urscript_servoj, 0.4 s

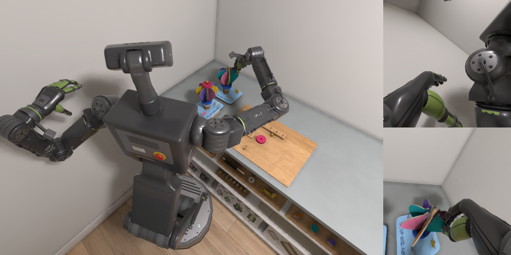R joints 76 40 -61 77 73 -64 15, 638 -195 177, 3 16 -99, 94 34 8, 1, tips 15 38 124, 24 54 126, 7 54 125, -10 41 63, -21 39 58. L joints 138 138 -10 130 148 -110 7, 10 343 373, 69 14 -71, -73 17 -66, 96, tips 15 12 123, 21 -106 124, 4 -106 125, -13 -107 122, -28 -104 102. Torso joints 438. Base. Camera -345 -292 879, 57 23 -79, 33 -94 -4
servoj([1.3228, 0.6961, -1.0698, 1.3408, 1.2661, -1.1097, 0.2544]) # right
rq_move(253) # right
set_thumb([0.015, 0.038, 0.124]) # right
set_index([0.024, 0.054, 0.126]) # right
set_middle([0.007, 0.054, 0.125]) # right
set_ring([-0.010, 0.041, 0.063]) # right
set_little([-0.021, 0.039, 0.058]) # right
servoj([2.4148, 2.4109, -0.1774, 2.2756, 2.5776, -1.9159, 0.1309]) # left
rq_move(0) # left
set_thumb([0.015, 0.012, 0.123]) # left
set_index([0.021, -0.106, 0.124]) # left
set_middle([0.004, -0.106, 0.125]) # left
set_ring([-0.013, -0.107, 0.122]) # left
set_little([-0.028, -0.104, 0.102]) # left
set_torso([0.438])
set_base([0.000, 0.000, 0.0000])

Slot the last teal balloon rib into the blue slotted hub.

servoj([1.3255, 0.6746, -1.0553, 1.2808, 1.3319, -1.1129, 0.1255]) # right
rq_move(255) # right
set_thumb([0.016, 0.040, 0.124]) # right
set_index([0.023, 0.052, 0.125]) # right
set_middle([0.006, 0.053, 0.125]) # right
set_ring([-0.010, 0.041, 0.064]) # right
set_little([-0.021, 0.039, 0.057]) # right
set_base([0.000, 0.000, 0.0002])
